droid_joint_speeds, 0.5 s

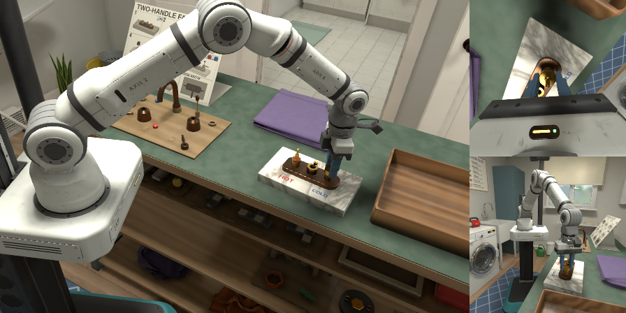R joints -21 52 75 0 53 14, 679 231 80, 1 0 -100, 12 -99 0, 32. Torso joints 579. Base. Camera 461 -622 753, -5 79 -61, 99 10 6

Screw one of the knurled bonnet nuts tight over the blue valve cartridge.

[0.00, 0.00, 0.01, 0.00, -0.01, 1.98, 1.00, 0.000, 0.000, 0.000, 0.000]
